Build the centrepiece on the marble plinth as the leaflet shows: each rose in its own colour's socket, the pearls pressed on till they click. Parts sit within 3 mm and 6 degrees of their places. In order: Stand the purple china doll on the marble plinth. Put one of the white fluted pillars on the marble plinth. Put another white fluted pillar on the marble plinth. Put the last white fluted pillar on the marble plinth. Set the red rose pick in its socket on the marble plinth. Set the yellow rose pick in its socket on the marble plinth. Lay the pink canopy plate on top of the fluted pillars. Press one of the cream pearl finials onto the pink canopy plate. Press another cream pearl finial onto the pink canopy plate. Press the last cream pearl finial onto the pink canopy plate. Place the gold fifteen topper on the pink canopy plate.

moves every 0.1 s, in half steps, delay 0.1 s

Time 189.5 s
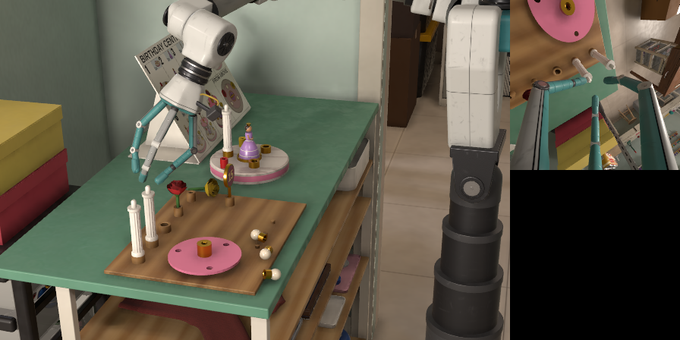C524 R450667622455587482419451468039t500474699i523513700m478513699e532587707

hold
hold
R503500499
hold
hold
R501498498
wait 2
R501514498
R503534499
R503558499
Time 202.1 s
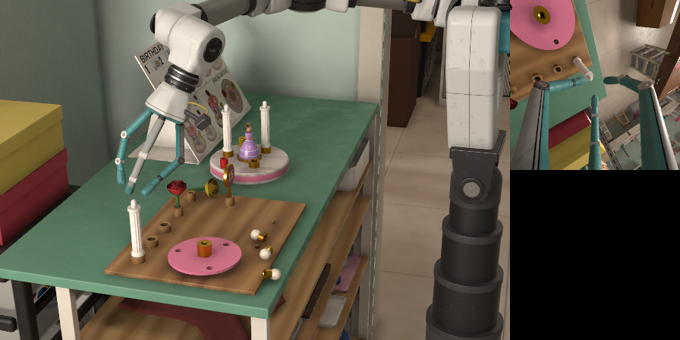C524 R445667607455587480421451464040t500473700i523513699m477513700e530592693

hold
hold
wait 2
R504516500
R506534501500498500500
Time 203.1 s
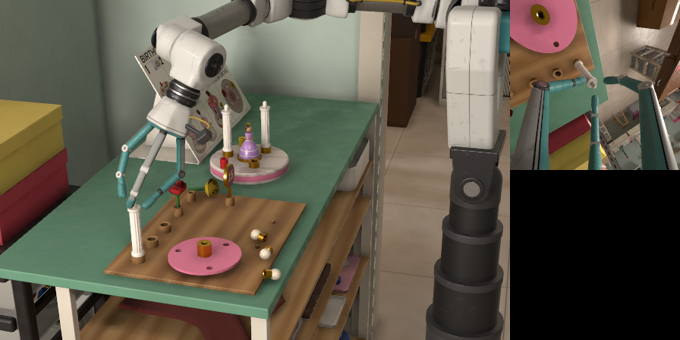C524 R445675607455587479421450463039t500474700i523513699m478513700e529597693

R502532497t500504500i496498500
Rt500504499i496498499m504497499
Rt500508498i491495498m510495497
R503500499t500503500i499499501m502499500
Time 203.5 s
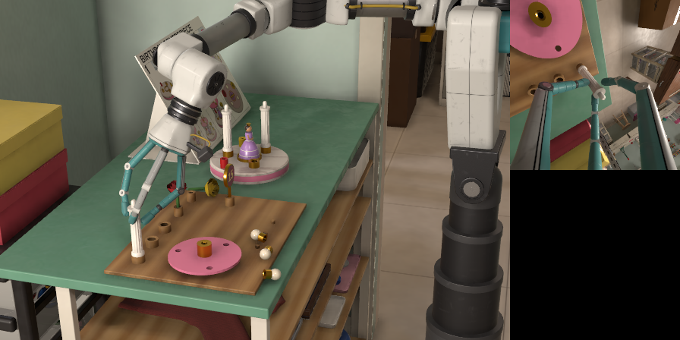C524 R445682606455587479421450463024t500482699i516510699m485509699e529601692

Rt500498501i498499501m498501501
Rt500501499i497499499m503498499
Rt500508498i491495497m510494497
Rt500510497i490494496m513493496
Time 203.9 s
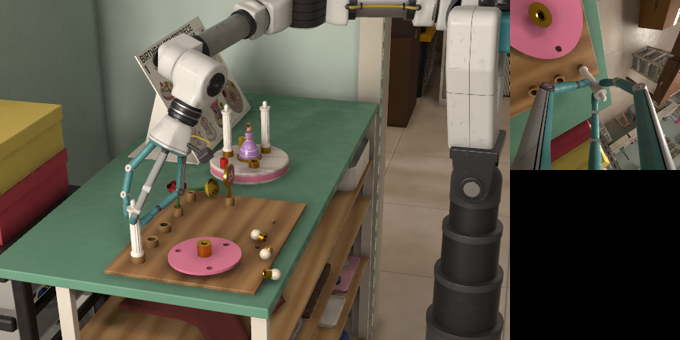C524 R445683606455587479421450463019t500484699i513508699m487508699e529601692

Ri490494496
Ri489494496m511493496
hold
Rt500508498i488494496
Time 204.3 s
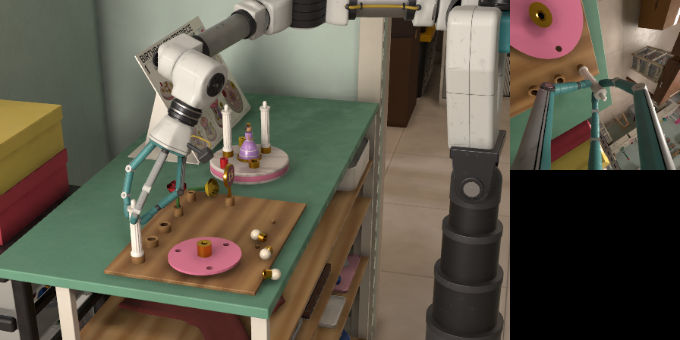C524 R445683607455587479421450463016t500485698i513507699m488507699e529601692

Rm512493496
Rm512493495
R501494498t500509497m513493495
R501482498
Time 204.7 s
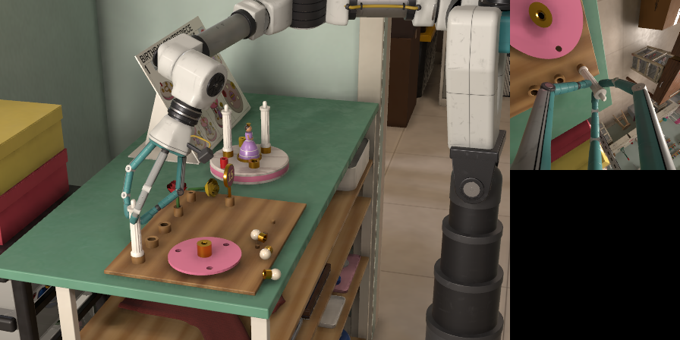C524 R445683607455587479421450463016t500485699i513507699m488507699e529601692

R503468502
R514450520498502499500
R528438544498504499500e506450552
R543434576499508497500
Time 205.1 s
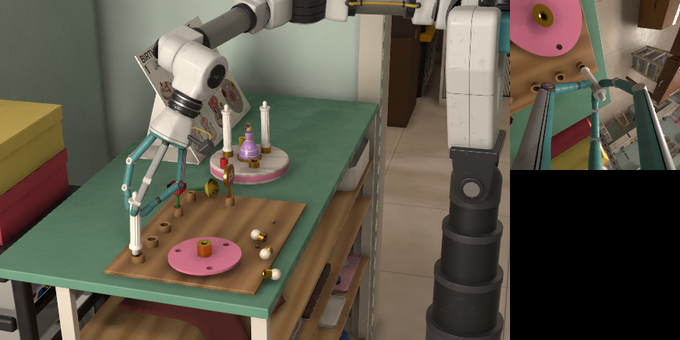C524 R446678608455587479421450464015t500486698i513507699m488507699e529598694

R559436602499510497500
R569444619502512497500i487494495
R575450630502514497500
R576456632502514497500
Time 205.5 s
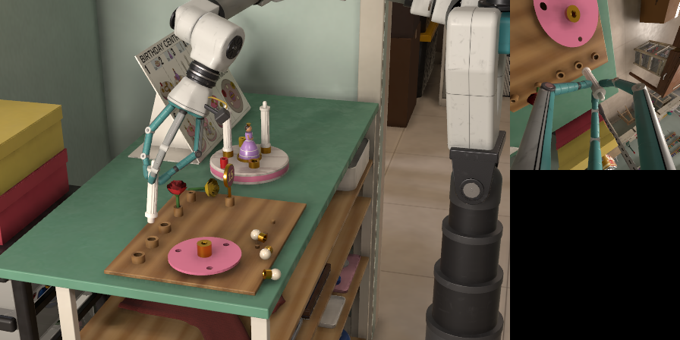C524 R455668624455587481419451468015t500486698i513508699m488507699e533588709

R577458633500514496500
R577464633501514494500
R577468633501514494500
R577472631501514494500t500507498m514494495e576472612
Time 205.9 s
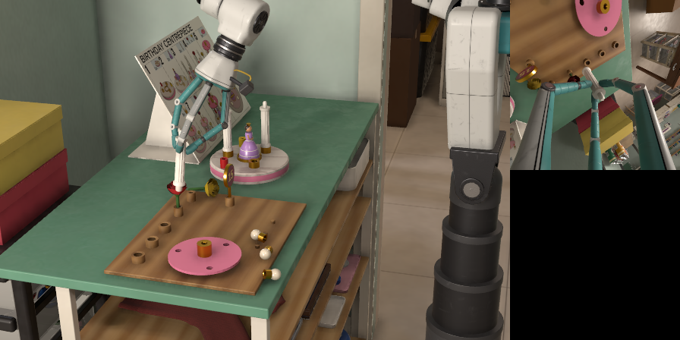C524 R468661649455588485416452475015t500486698i512508698m488507699e544579735

R578476632503514495500e582476609
R578480632502514497500e591480606
R578484632502514497500e598490606
R577490633502514497500e604500603
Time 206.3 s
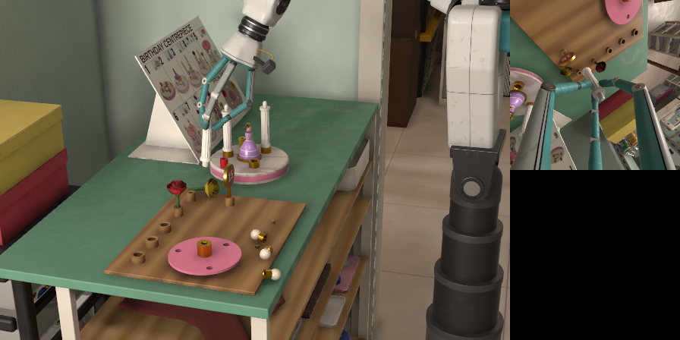C524 R479658668455589489413454481015t500486698i513508698m488507699e555575748

R577496633502514497500e608508596
R577508633502514497500e615516593
R575518630502514497500e616526587
R568540617502512497500e605534573
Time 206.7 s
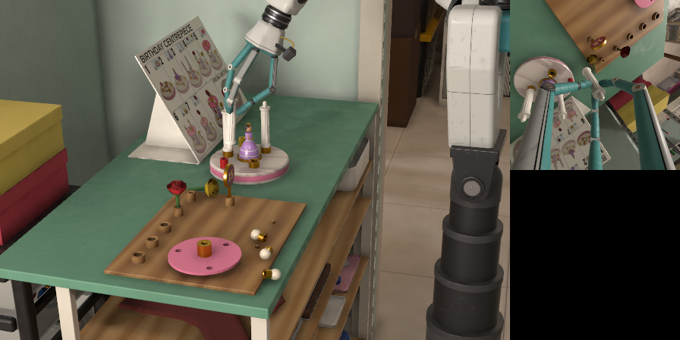C524 R491658690455589493412455488015t500486698i513508698m488507699e572576764

R560558600502512497500e593542563
R543564569e562538541
R525560540
R511540516
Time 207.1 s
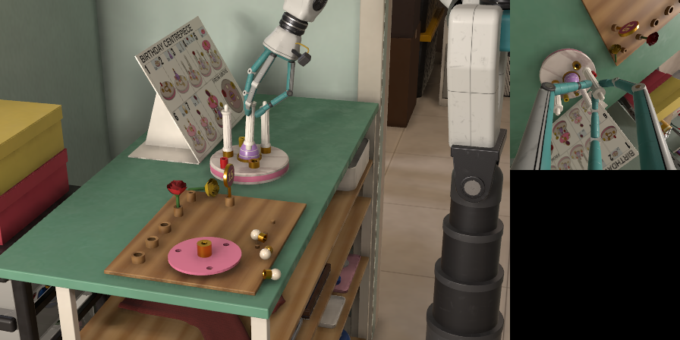C524 R501668707456590496411456493015t500486698i513508698m488507699e588582775

Rm514495494
hold
hold
R502498497
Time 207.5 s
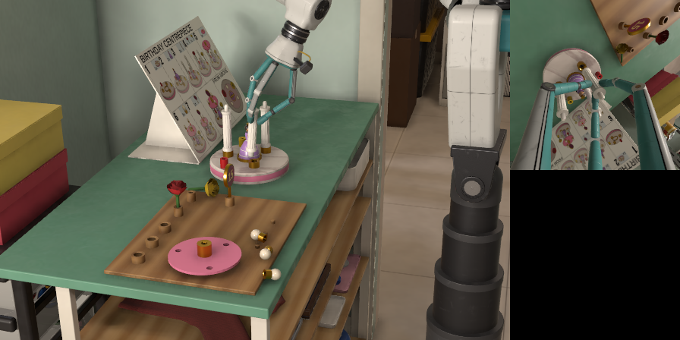C524 R501671708457590496410456493015t500486698i513507698m489507698e588583775

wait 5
Ri486495495m513495495
R500496496
hold
hold
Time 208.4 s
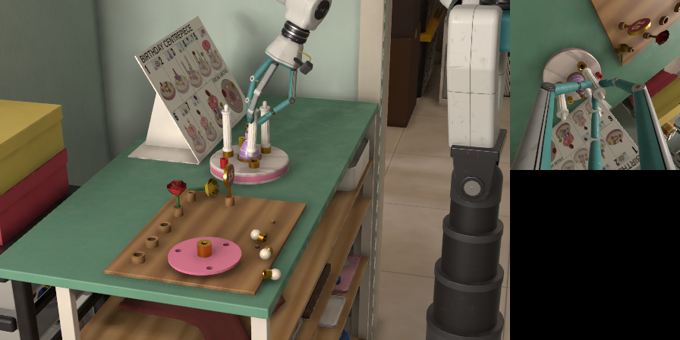C524 R501671708457590496410456493015t500487698i512508698m488507698e588583775

R500500496498500499500
R499502497499500495500
R499506497498500492500
R499506497499500490500
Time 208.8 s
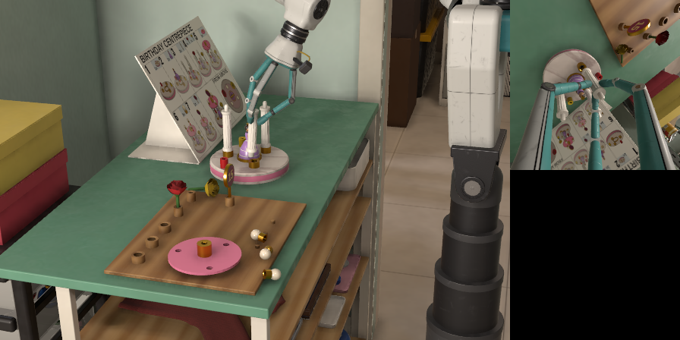C524 R501672707458591495410458493015t500487698i512508698m488507698e588584775

R499508497499500490500
R499508497500500493500
R499510497500500493500
R499512497
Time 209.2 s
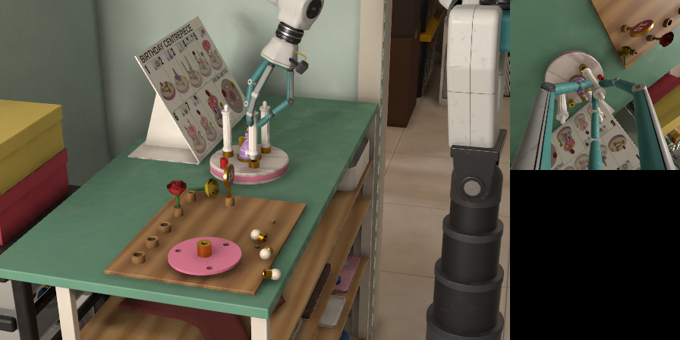C524 R501673707463593495408462493015t500487698i512508698m488507698e586584775

R499514497
R502514497
R502514497
R502512497
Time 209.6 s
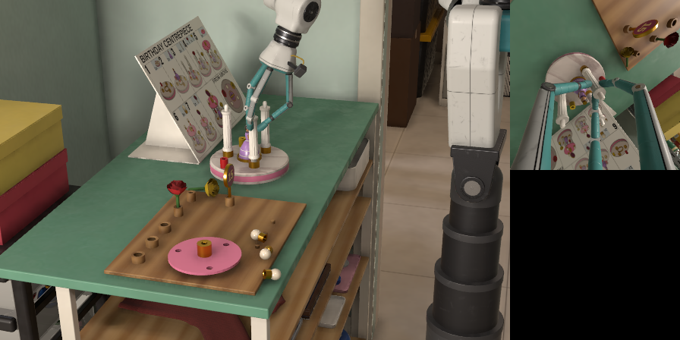C524 R501676707464593495407464493015t500487698i512508698m488507698e584585774

R502512497
hold
hold
Rt501506499m514495496
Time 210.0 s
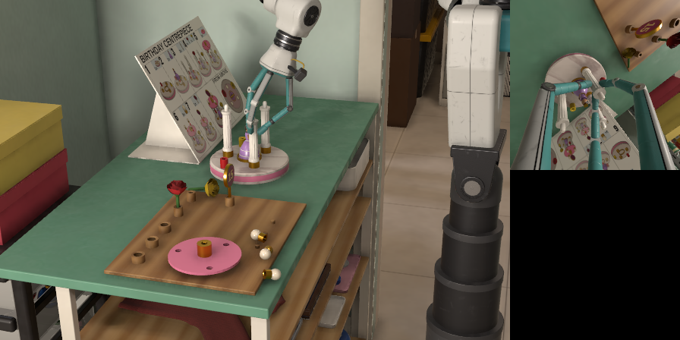C524 R501678707464593495407464493015t500487698i512508698m488508698e584586774

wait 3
Rt500504499i491496497m509496497
Rt500501499i498499499m502499499
Rt500499500i501500500m499500500
Rt500498500i501501500m499501500
Rt500498500i501501500m499501500
Rt500497500i502501500m498501500
Rt500493500i506503500m494503500
Rt500491501i507503501m492504501
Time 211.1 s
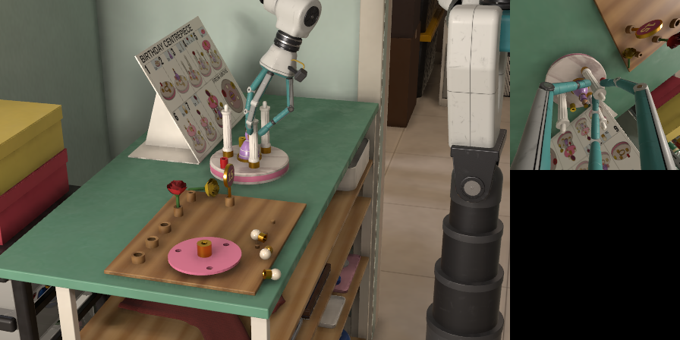C524 R501678707464593495407464493025t500482698i517511699m484510699e584586774

Rt500493501
Ri503501500
Rt500498500m498500500
hold
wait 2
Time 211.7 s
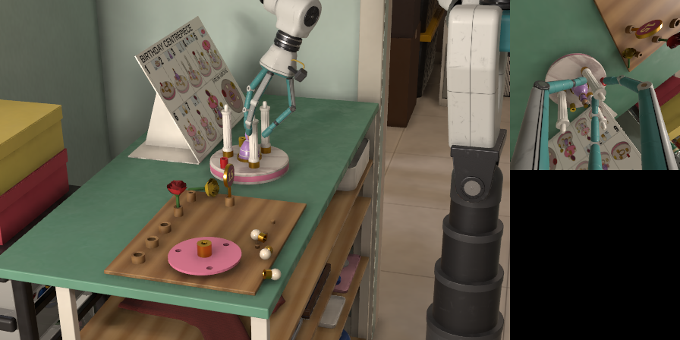C524 R501678707464593495407464493039t500474699i522513699m477513700e584586774

R501478498
R500456496
R494422487502502501500e506464494
R482404471501504503500t500497500i503502500m497502500e491454483
R456414437501508503500t500492500i507504500m494504500e450450459
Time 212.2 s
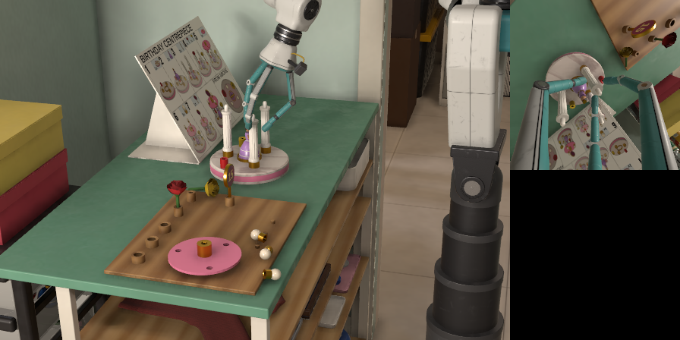C524 R500671707464593495407463494040t500473699i522513699m477513700e584582773

R433442405501512505500t500493500e409458433
R413472380503514506500e380466409
R404492367503514506500e371476392
R404508363502516508500m499500500e374486382
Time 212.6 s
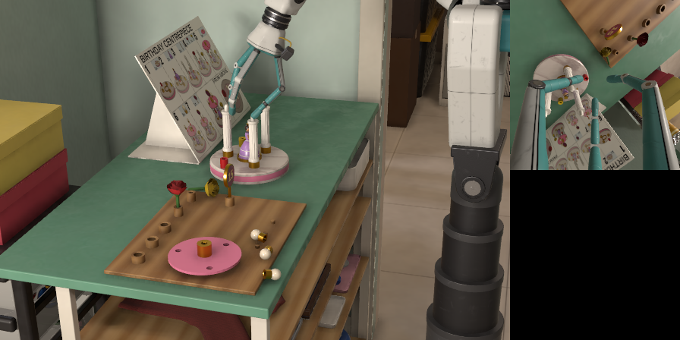C524 R491662696462592498408462498054t500466699i529517699m471517700e572576765

R403518365501516510500
R407530367501516510500
R408542372501514510500
R415560381501514510500
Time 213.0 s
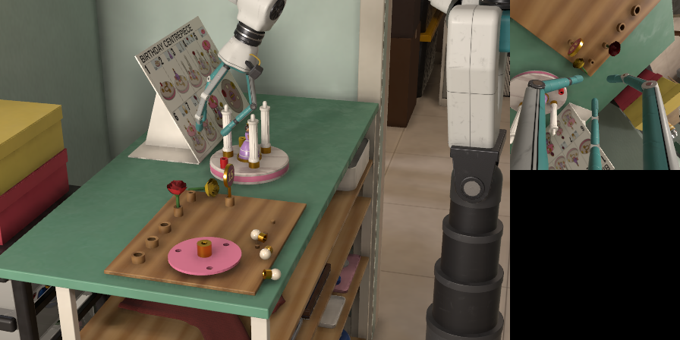C524 R473665672458591503410458507055t500466699i529517699m471517700e548576739

R425570394501512510500
R448572423
R468564451
R485542478500502504500
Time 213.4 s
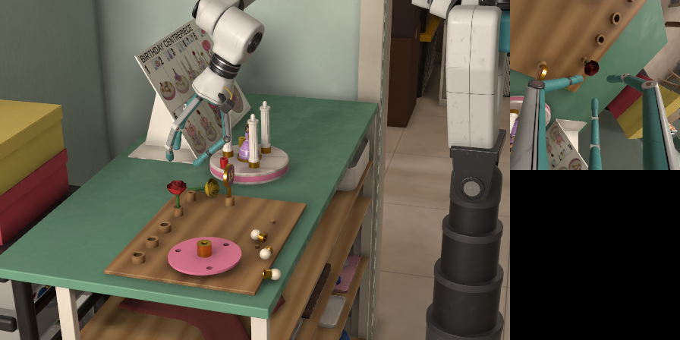C524 R461676657455589507412455512055t500466699i529517699m471517700e538583723

R496524491
hold
hold
hold
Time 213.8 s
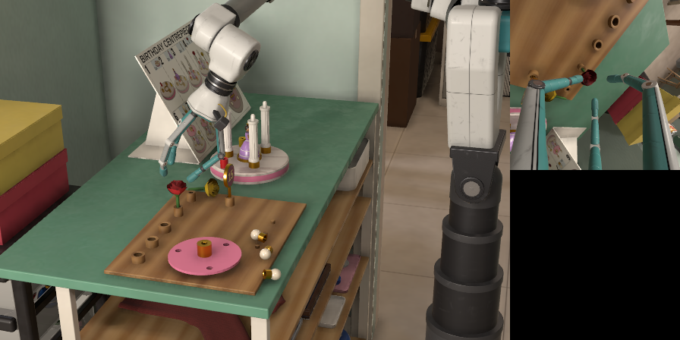C524 R460680655454588507413453513055t500466699i529517699m471517700e537585722

R502498497
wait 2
R504516498
R504538498498500499500
R504566498
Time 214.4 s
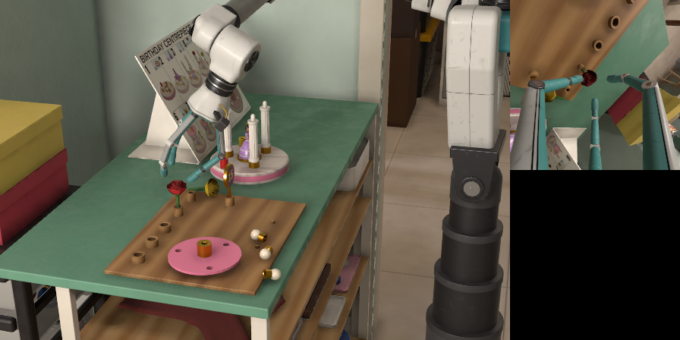C524 R460680655454588507413453513055t500466699i529517699m471517700e537585722

R501580498t500503500i498499500m503499500
R501576498t500508500i493496500m508496500
R501560498t500501500i499499500m502499500
R502536497t500505499i493496499m507496498
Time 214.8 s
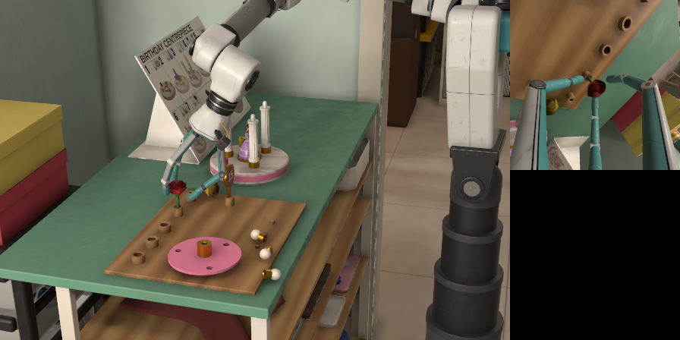C524 R460693655454589506412454513044t500471699i525515699m476514700e535593721

Rt500502500i499499500m502499500
Rt500504500i497498500m504498500
Rt500503501i497498501m503498501
Rt500504500m504498500
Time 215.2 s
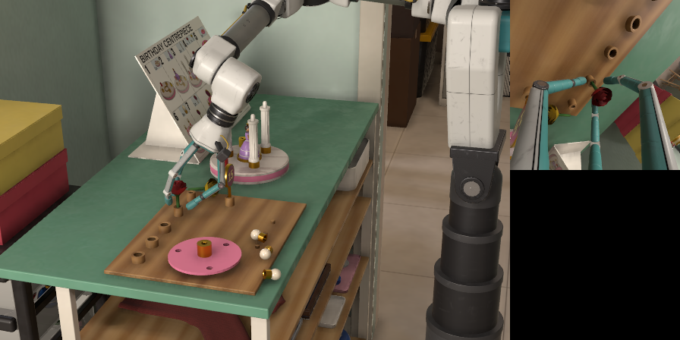C524 R460697655454589506412454513038t500474699i522513699m479512699e535594720

Rt500505500i496498500m504498500
Rt500505500i496498500m504497500
Rt500505500i496498500m504497500
Rt500505500i496498500m504498500
